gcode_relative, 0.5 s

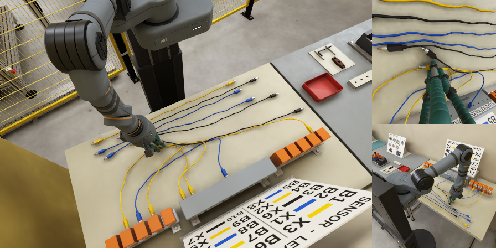R 394 -191 880, 8 25 -97, -68 72 13, 19. Base. Camera 730 -199 1683, -42 17 -89, 44 90 -4

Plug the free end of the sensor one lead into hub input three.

G91 G1 X0.0 Y0.0 Z0.0 A0.0 B0.0 C0.0 S9.7
